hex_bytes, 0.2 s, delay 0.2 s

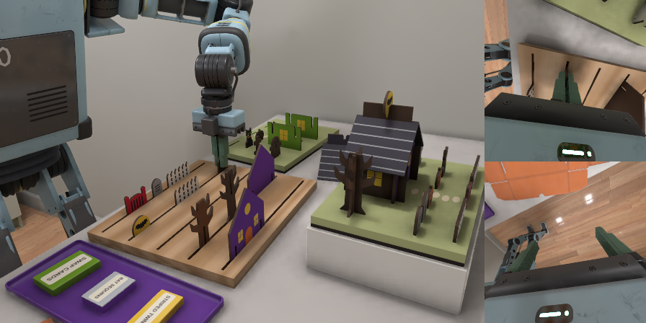R -647 178 352, 0 100 0, -67 0 -74, 110. L -68 390 913, 0 100 -1, 87 0 -49, 4. Base. Camera 1235, -2 40 92, 100 5 0

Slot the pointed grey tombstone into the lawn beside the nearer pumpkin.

80080080080080080000097C8056697FE80081BFFF800800800
